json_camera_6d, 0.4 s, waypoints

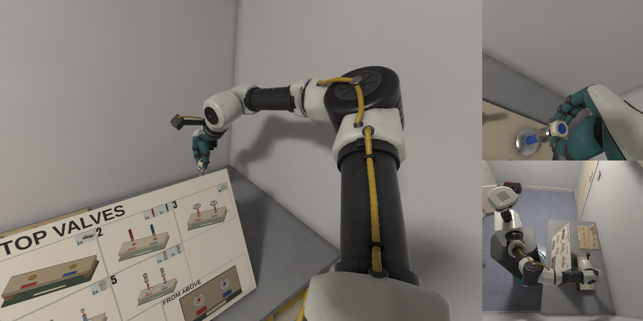R -119 3 714, -7 86 50, -45 -47 76, 22, tips 15 28 124, 24 64 126, 6 66 125, -10 42 56, -22 42 51. Base. Head -55 26. Camera 1406, 7 -87 -48
{"arm": {"position": [-0.119, 0.003, 0.714], "rotation": [-0.888, 0.176, -0.424, -0.455, -0.471, 0.756], "gripper": 0.022, "thumb": [0.015, 0.028, 0.124], "index": [0.024, 0.064, 0.126], "middle": [0.006, 0.066, 0.125], "ring": [-0.010, 0.042, 0.056], "little": [-0.022, 0.042, 0.051]}, "base": [0.000, 0.000, 0.000], "head": [-0.957, 0.452]}

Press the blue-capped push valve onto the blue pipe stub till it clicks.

{"arm": {"position": [-0.120, 0.012, 0.719], "rotation": [-0.888, 0.181, -0.422, -0.455, -0.468, 0.757], "gripper": 0.007, "thumb": [0.017, 0.042, 0.120], "index": [0.023, 0.055, 0.123], "middle": [0.006, 0.060, 0.123], "ring": [-0.011, 0.043, 0.056], "little": [-0.022, 0.042, 0.051]}, "base": [0.000, 0.000, 0.000], "head": [-0.956, 0.452]}
